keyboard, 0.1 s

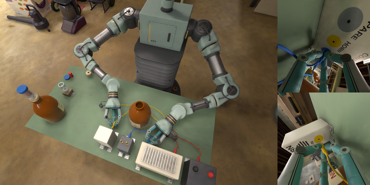R -168 797 257, 5 32 -95, 78 58 23, 9, tips 0 -14 146, 10 6 145, -10 7 146. L 34 798 156, -72 28 -64, 47 -48 -74, 8, tips 0 10 145, 11 -7 146, -11 -6 145. Base. Camera 850, -3 86 50, 100 3 0

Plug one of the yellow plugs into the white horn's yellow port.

R> a1 s3 x9 L> f1 w2 x3 thumb 0 8 3 index 11 -6 5 middle -10 -6 5
